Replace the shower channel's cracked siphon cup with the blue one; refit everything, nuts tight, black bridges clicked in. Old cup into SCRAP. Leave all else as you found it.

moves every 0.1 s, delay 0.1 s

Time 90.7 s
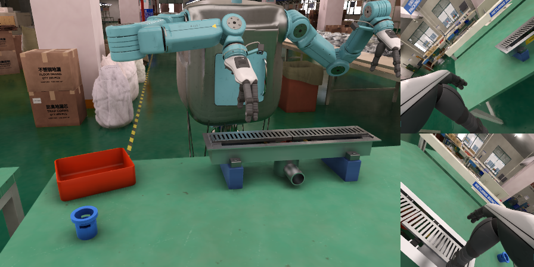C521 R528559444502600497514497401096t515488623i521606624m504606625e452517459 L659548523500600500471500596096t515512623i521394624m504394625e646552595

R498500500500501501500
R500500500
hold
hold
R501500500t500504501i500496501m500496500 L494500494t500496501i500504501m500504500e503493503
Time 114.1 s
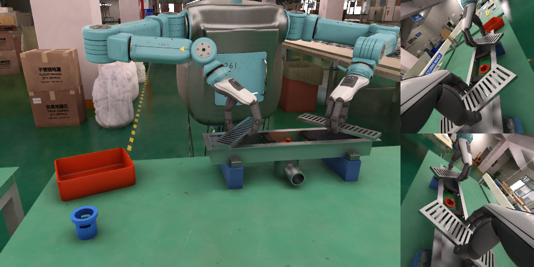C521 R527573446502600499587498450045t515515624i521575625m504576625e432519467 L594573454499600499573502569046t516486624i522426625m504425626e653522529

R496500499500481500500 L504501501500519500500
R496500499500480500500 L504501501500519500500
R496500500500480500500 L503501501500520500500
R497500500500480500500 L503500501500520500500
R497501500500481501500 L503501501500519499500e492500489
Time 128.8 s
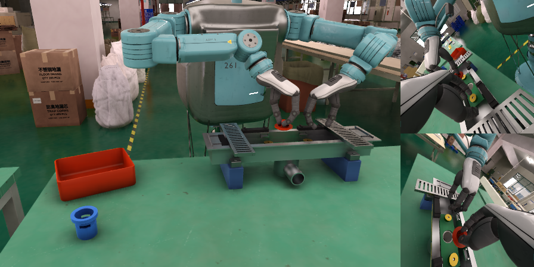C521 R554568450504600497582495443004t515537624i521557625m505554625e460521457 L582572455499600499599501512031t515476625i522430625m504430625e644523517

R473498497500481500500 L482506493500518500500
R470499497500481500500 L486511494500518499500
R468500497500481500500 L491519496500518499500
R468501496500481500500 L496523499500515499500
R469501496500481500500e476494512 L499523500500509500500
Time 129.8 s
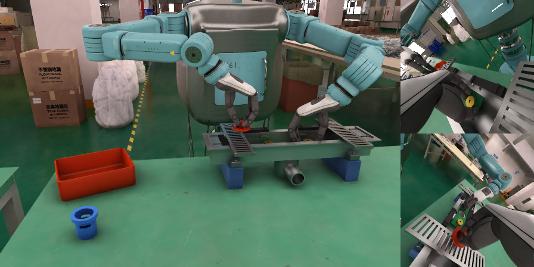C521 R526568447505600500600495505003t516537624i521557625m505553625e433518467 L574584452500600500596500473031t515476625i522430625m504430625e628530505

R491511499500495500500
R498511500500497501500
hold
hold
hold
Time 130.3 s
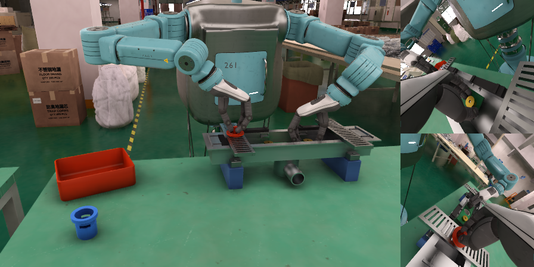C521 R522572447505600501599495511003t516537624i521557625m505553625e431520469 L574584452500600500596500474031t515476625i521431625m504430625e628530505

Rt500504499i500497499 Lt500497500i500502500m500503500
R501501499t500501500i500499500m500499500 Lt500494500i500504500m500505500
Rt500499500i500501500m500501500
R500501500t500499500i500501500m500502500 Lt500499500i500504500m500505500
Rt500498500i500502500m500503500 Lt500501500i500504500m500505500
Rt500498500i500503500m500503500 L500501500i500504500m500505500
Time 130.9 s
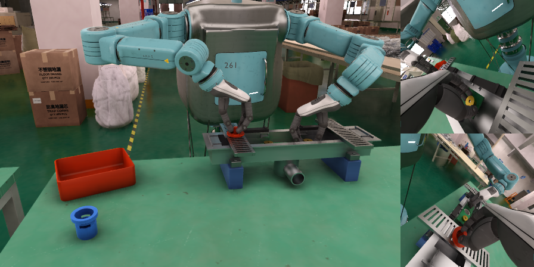C521 R523572446505600501599495511006t516535624i522559625m504555625e431520468 L574584452500600500596500474023t515473625i521434625m504436625e628530505

Rt500495500i500506500m500507500 Li500505500m500505500
R500498500m500508500 L501501500500498500500i500505500m499500500
R500495500 L501501500500487500500t500492498i500503499m500502499e512498507
R500492500 L501502499500475500500t502480494i500509496m500505497
R501489500 L501502499500469500500t503471490i499516494m501509496
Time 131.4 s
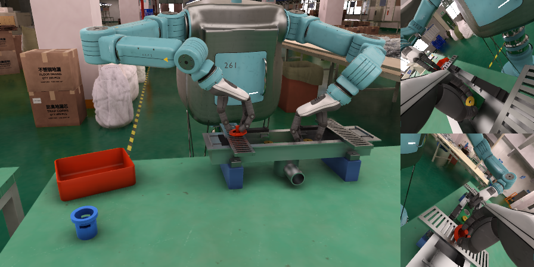C521 R522571447505600501599495511019t516530624i522565625m504563625e431520469 L574584452500600500599500485019t514472624i521438625m504439625e630529506

R501487499 L501501499500468500500t504470489i499518493m501510495
R500491499t499499500 L501501500499468500500
L501501500499468500500t504472489m500511495e518491515
L500501500500467501500
L500501500500469501500t503479493i499513495m500508497
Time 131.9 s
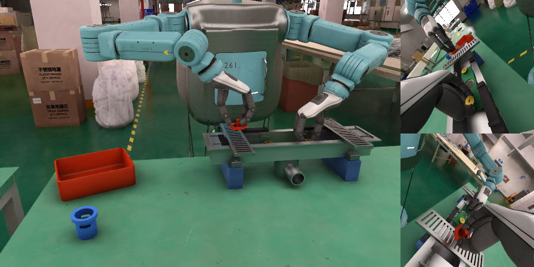C521 R522566446505600500599495511020t515530624i522565625m504564625e431518468 L574584452501600500591499541016t515470624i522438625m504440625e641527514

L500500500500481500500t501493498i499505499m501503499
L500500500500493500500t500501500i500499500m501499500
Lt500501500i500499500m501499500
Lt500501500i500498500m500498500
Lt500502500i500498500m500498500
Lt500504500i500497500m500496500
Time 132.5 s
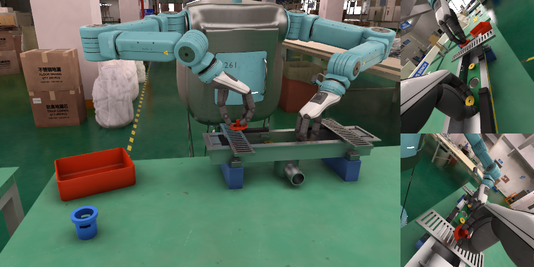C521 R522567446505600501599495511020t515530624i522565625m504564625e431518468 L574583452500600500579500561022t515472624i522435625m505437625e643525517

Li500497500
L500500500500502500500
L500500500500514500500t500503500i500494500m500493500
L500501499500528500500i499493500m500494500
L500500499500536500500t501501500i499493500m499496500
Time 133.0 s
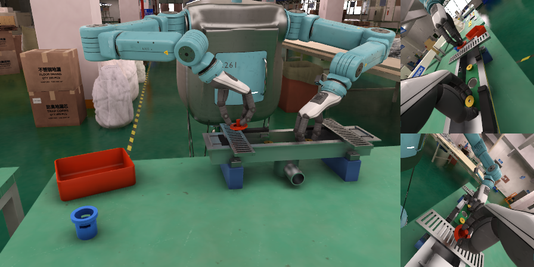C521 R522566446505600500599495511020t515530624i522565625m504564625e431518468 L575584452500600500587500550032t514477624i522430625m505431625e643525516

L499500500500535500500
L494500500500523500500i500499500
L491500500i500503500
L489500505e498497497
L488500510i500503500e502496500
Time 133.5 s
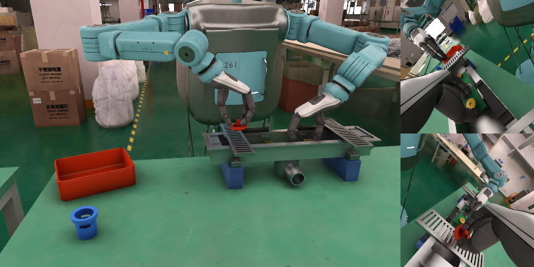C521 R522567446505600501599495511020t515530624i522565625m504564625e431518468 L572584452500600500599500512037t515480625i521427625m504429625e636529511

L484500507
L481500501t500493499
L483500492t499490499i500503500m500502500
L489500486t498482496i500509498m500505498
L495500488t497476494i500514497m501508498
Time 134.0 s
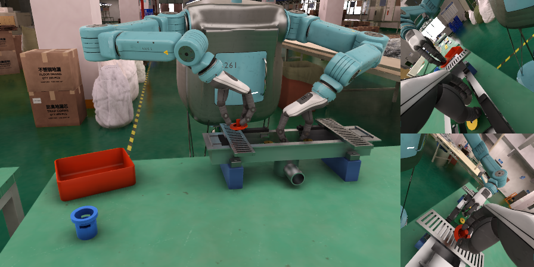C521 R522566447505600500599495511020t515530624i522565625m504564625e431518468 L565583453500600501599500512031t521476624i521431625m504429625e634528508

Lt495505501i500496501m500498501
L500500499t498512503
Lm500495501
hold
Lt500506501
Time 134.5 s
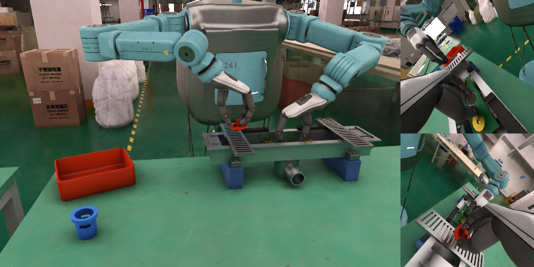C521 R522567446505600500599495511020t515530624i522565625m504564625e431518468 L564583451500600500599500512030t516473624i521429626m504429625e631528507

hold
L504500497t499507501
L508500491
L514501490t499509501
L519501496t499510501
L520502505t500512501
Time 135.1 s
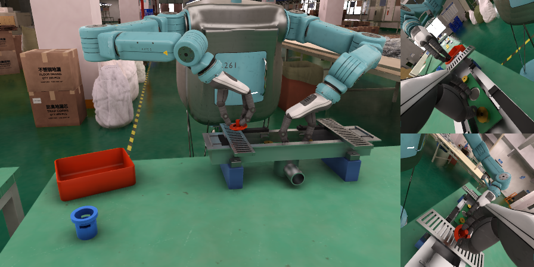C521 R522567446505600501599495511020t515530624i522565625m504564625e431518468 L567583448500600500599500512029t514473624i521429626m504429625e630528506

L515502513t503512501
L506501517
L496501516t505502500e509497507
L489500511t503498500
L484500505t502495500
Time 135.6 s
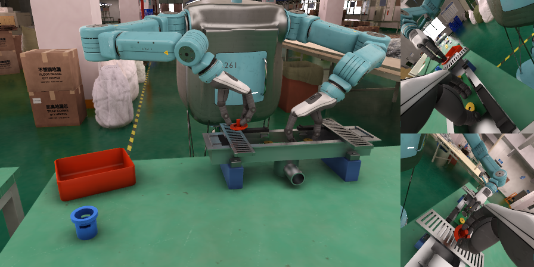C521 R522566446505600501599495511020t515530624i522565625m504564625e431518468 L570583454501600500599499512042t515486625i521429626m504429625e636528511

L483499498t501492500
L486499489t499490499
L494500483t496489499
L504500481t493492499
L513501485t491498500
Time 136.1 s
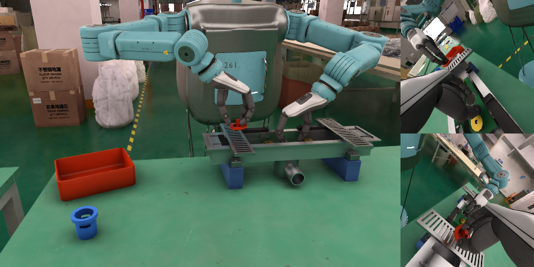C521 R522567447505600500599495511020t515530624i522565625m504564625e431518469 L564583451500600500599500512029t521473624i521429626m504429625e632528507

L518501494t492504501
L518501503t494508501
L515501511t498511502
L508501516t503512502
L497501517t506508502e510498507
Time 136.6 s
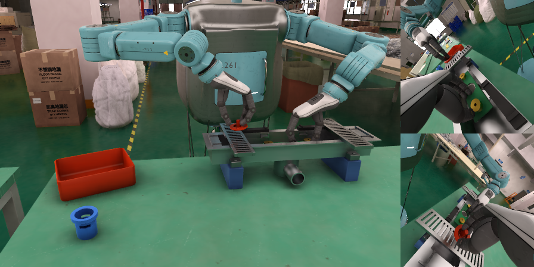C521 R522567446505600501599495511020t515530624i522565625m504564625e431518468 L572583450500600500599500512033t506476624i521429626m504429625e634528509

L488501513t509503501e503498502
L483501506t509497500e496499496
L482501497t507493500
L485501489t503489499
L494500483t498489499
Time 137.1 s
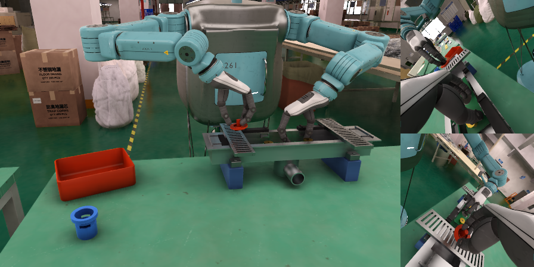C521 R522567447505600500599495511020t515530624i522565625m504564625e431519468 L566583454501600500599499512041t521484625i521429626m504429625e635527509

L504500482t495491499
L512500485t493496500
L518500493t491502500
L519501503t492507501
L516502511t496511502
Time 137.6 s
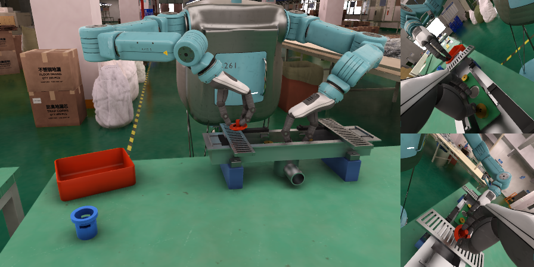C521 R522567446505600501599495511020t515530624i522565625m504564625e431518468 L568582448500600500599500512023t514466622i521429626m504429625e631528506

L508502517t501513502
L497502518t505509501
L488501513t507503501
L483501505t506498501e495498496
L483501496t504494500e490498492
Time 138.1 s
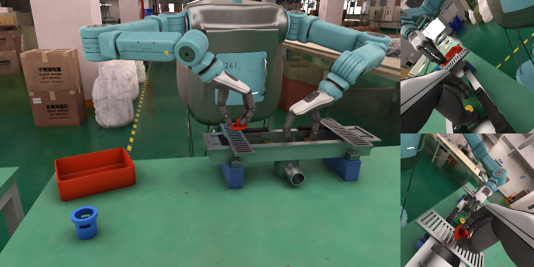C521 R523566446505600500599495511020t515530624i522565625m504564625e431518468 L569583455501600500599499512042t515486625i521429626m504429625e636528511

L487500488t501492500e486499489
L495500483t497493499
L504500481t494495499
L513501486t492500500
L518501495t494504501
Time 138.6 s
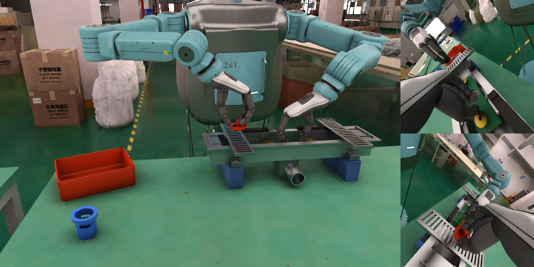C521 R522567446505600501599495511020t515530624i522565625m504564625e431518469 L565582449500600500599500512028t517471623i521429626m504429625e631528506

L519502504t497507501
L515502512t501509502
L508501512t503507501
L502500507t505503501
hold
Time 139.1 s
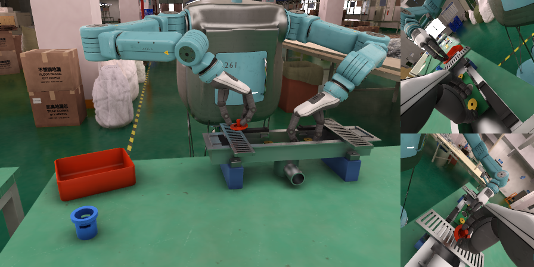C521 R523567446505600501599495511020t515530624i522565625m504564625e431518468 L572583452500600500599500512037t512481625i521429626m504429625e635528510

Lt503499500
Lt503497499
Lt502496499
Lt502496499
Lt501495500
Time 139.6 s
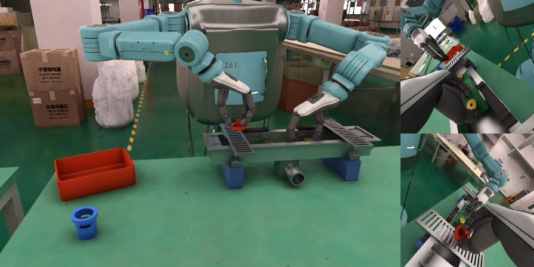C521 R522567446505600501599495511020t515530624i522565625m504564625e431518468 L572583452500600500599500512038t516481624i521429626m504429625e636528510

L500500500
Lt500494500
L501500500500500501500t499494499
L506501500499500504500t499494499
L509501501499500505500t499494499
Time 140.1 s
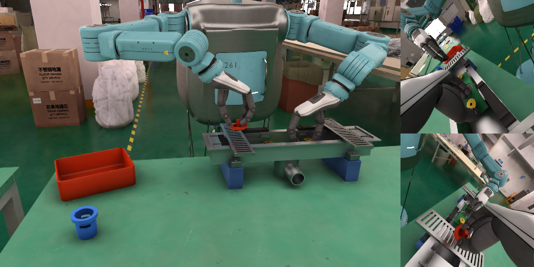C521 R522567446505600501599495511020t515530624i522565625m504564625e431518468 L573583452499600500599501512035t516479625i521429626m504429625e636528510

L506501501499500504500
L502500500t499501500
Lt500503500
Lt500498501i500505500m500504500
Li500506500m500505500
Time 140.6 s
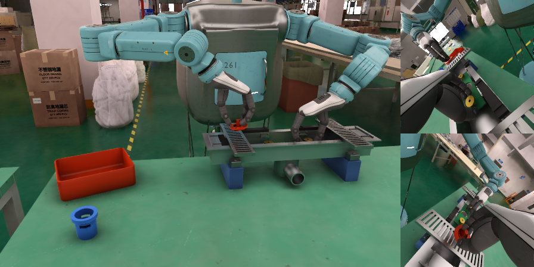C521 R522567446505600501599495511020t515530624i522565625m504564625e431518468 L574583452495600499599505512033t515476624i521429626m504429625e638530513

Lt500496500i500506500m500505500
Lt500494500i500506500m500505500
Li500506500m500505500
Lt500500499i500501500m500505500
Lt500501499i500501499m500505500
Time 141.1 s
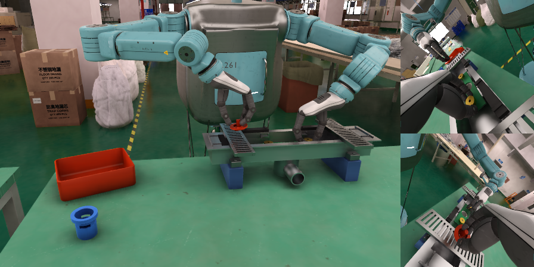C521 R522567446505600501599495511020t515530624i522565625m504564625e431518468 L574583452495600499599505512021t515472625i521436626m504437625e638530513

Lt500496499i500505499m500500499
Lt501487498i500509498m500501499
Lt501481495i499513496m500503498
L501500500500498500500t502478493i499515495m500505498
L500499500501491500500t501483495i499513496
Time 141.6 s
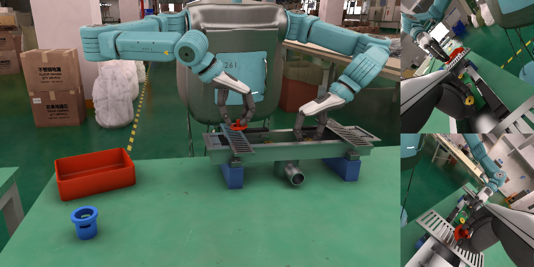C521 R522567446505600501599495511020t515530624i522565625m504564625e431518468 L575583452495600499599505512018t515470624i521437626m504438625e638530513

L500498500501484500500t501486496i499511496m500504498e510492507
L500497500500481500500
L500497500500483500500m500503499
L500498500500490500500t501484495i499512496
Lt501486496i499511497
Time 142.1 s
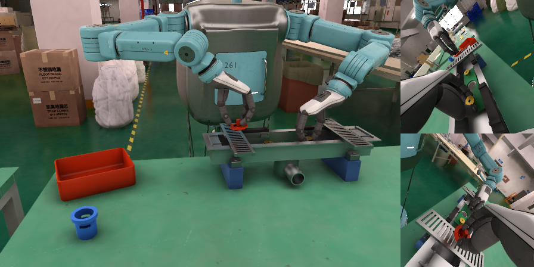C521 R522567446505600501599495511020t515530624i522565625m504564625e431518468 L575582452495600498592505538018t515470624i521437626m504438625e642527516

hold
hold
R497505501 L500491500
R495510501 L500482500
R495512501 L501476500500502500500
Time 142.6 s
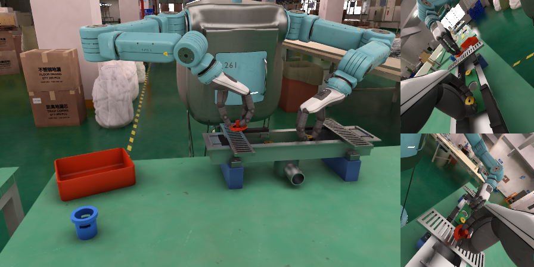C521 R522568447505600501599495511020t515530624i522565625m504564625e431519469 L575579452495600498592505539018t515470624i521437626m504438625e643526516

R497511500 L504476501500504500500
R498509500 L518482502500507500500
R499506500 L533489504500510500500
R500503500 L545496505500512500500e512499514
R501501500 L549499506500513500500e510499512
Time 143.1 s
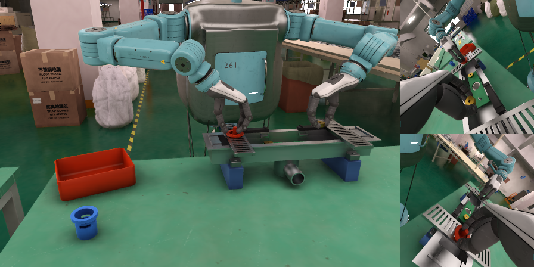C521 R520572447505600501599495511020t515530624i522565625m504564625e429521470 L584570454495600498596505528018t515470624i521437626m504438625e645523519

R501500500 L544502505500512500500e507501509
R502499500 L534504504500509500500t501484496i500513496m501504499e504502506
R504498500i499501500 L519508502501505500500t502482495i500514495m501505498
R506497500i499500500 L507510501501502500500t501486496i500512496m501504498
R505498501i500499500 L500508500500501499500
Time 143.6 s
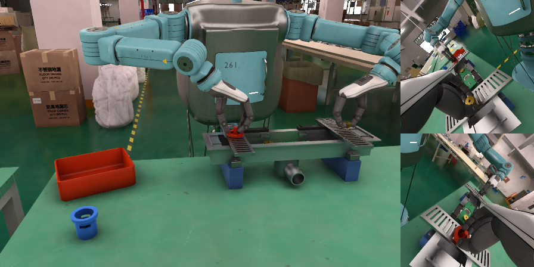C521 R522572447505600501599495511020t515530624i521565625m504564625e430521469 L601573456494600500599506512018t515470625i522438626m504438625e649523523

Li499511497
R500499500 Lm500503499
L500500500
hold
R500495500 Lt501493498i499505498m500502499
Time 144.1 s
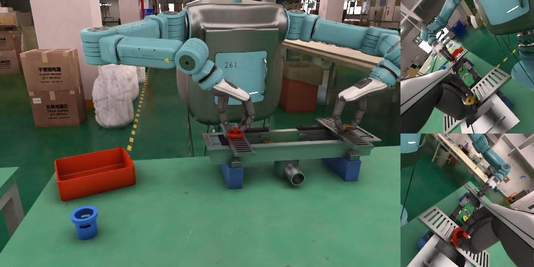C521 R523571447505600501599495511019t515530624i521564625m504564625e431520469 L601574456495600499599505512018t515471625i522438626m504438625e648524523

R500487500 L500501500t501500500i500501500m500501500
R505485501500501500500t500494500i500506500m500506500e502491497 Lt500501500i500499500m500499500
R512492501501504500500e507492494 Lt500501500i500498500m500498500
R523498502501509501500i500504500 Lt500501500i500498500m500497500
R533500502500514501500 Lt500502500i500497500m500497500
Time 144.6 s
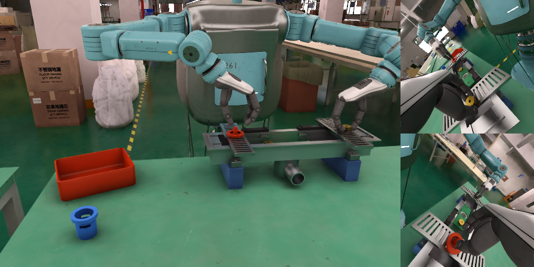C521 R526567447505600501600495507029t515525624i521569625m504569625e432518467 L601574456495600499599505512022t515473625i522436626m504437625e648525523

R537501503500517501500 Lt500505499i500493499m500494500
R536503503500517501500 Lt500504499i499494499
R530509503500517502500 L500497500t500502500i499497500
R524515502500517502500 L500494500i499500500
R516523501500516501500 L500490500
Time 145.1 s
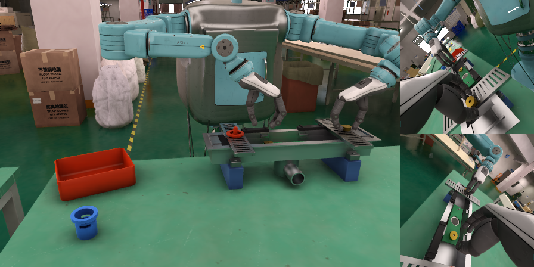C521 R543569449501600500597499478031t515524624i521569625m504570625e446516461 L601574456495600499599505512033t515477624i521429626m504430625e648525523

R508530501500516501500 L500487500
R502531500500512500500 L500488500
R500525500500506500500
R499516500
hold
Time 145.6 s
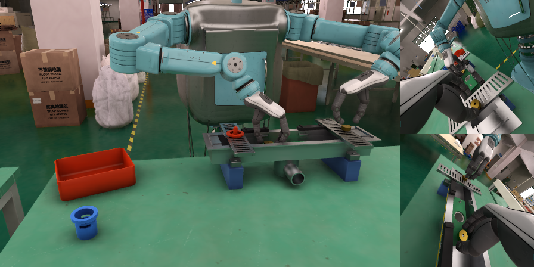C521 R546583449500600500591500459031t515524624i521569625m504570625e452524459 L601569456495600499599505512032t515477625i521430625m504430625e649523523

hold
hold
Rt500505500i500496500m500496500
hold
Ri500495500m500496500
Rt500499500i500495500m500496500
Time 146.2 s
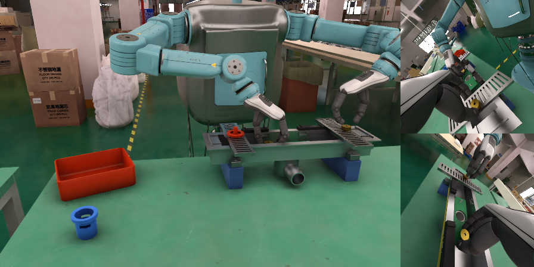C521 R546584449500600500591500459025t515526624i521566625m504566625e451525460 L601569456495600499599505512032t515477625i521430625m504430625e649523523

Ri500495500m500496500
Ri500501500m500496500
Ri500501500m500496500
R499501500500498500500t501506499i500495499m500499500
R499501500500487501500t502517496i499487497m500496498e500492499
R499501500500476501500t503526491i499481493m500492496
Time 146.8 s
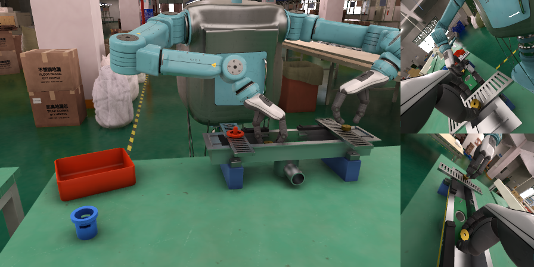C521 R546584449500600500592500460022t515527624i521564626m504563626e451525460 L601569456495600499599505512032t515477625i521430625m504430625e649523523

R499501500500470500500t503527490i499479492m500491496
R500501500500468500500t502527490i499478492m500491497
R500501500500467500500i498479492m501491496
R500501500500467500500t503527490
R499501499500468500500i497481492
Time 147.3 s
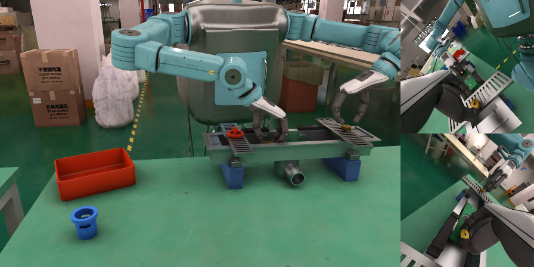C521 R546584449500600500600500510016t514530624i523561625m504561625e454522459 L601569456495600499599505512032t515477625i521430625m504430625e649523523

R499501499500470500500t504521493i498485495m500493498
R500500499500481500500t501507498i499495498m500498499
Rt500499500i501500500m500501500
Rt499499500i501501500
Rt500499500i500501500m500502500
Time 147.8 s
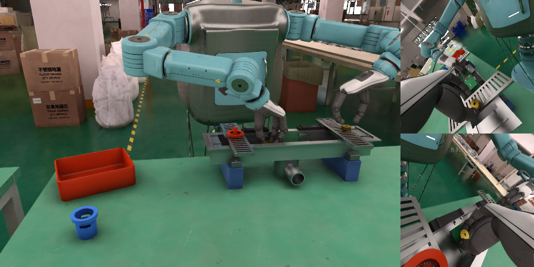C521 R546583449500600500588500548019t514528624i523563626m504562625e460526458 L601569456495600499599505512032t515477625i521430625m504430625e649523523

Rt500498500i500502500m500502500
Rt500497500i500503500m500504500
R500500500500499500500t500497500i500503500m500503500
R500500500500501500500i500503500
R500500500500510500500t501497500i499507499m500504500
R500500500500521500500i499505500m500504500e487490501
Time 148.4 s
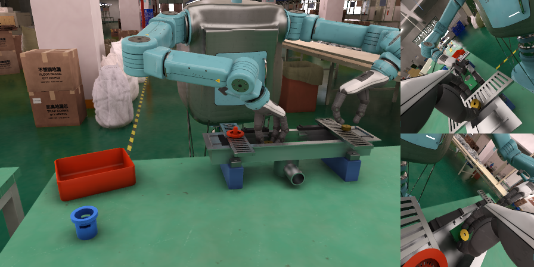C521 R546584449500600500589500546028t514524624i523567626m504567625e460526458 L601569456495600499599505512032t515477625i521430625m504430625e649523523

R500500501500526500500i498504500
R500500500500525500500i499501500
R505500501500515500500i499500500
R509500500
R512500495500501500500
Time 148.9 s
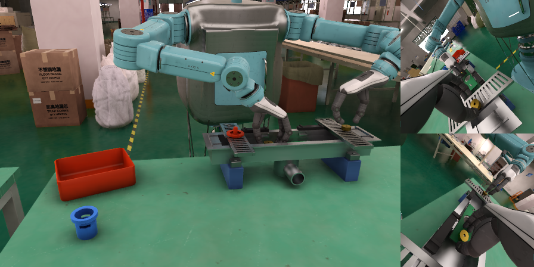C521 R547584449500600500599500512034t515522624i521572625m504571625e455522458 L601569456495600499599505512032t515477625i521430625m504430625e649523523

R512500490
R516500492t500504500
R518500499t500507500
R516500509t502508500
R511500515t504508500
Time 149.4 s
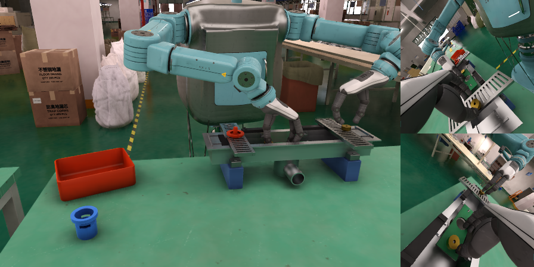C521 R554583446500600500599500511037t511519625i521571625m504571625e462522457 L601569456495600499599505512032t515477625i521430625m504430625e649523523

R506500513t507506500
Rt508502500
Rt506499500
Rt504497500
Rt502495500
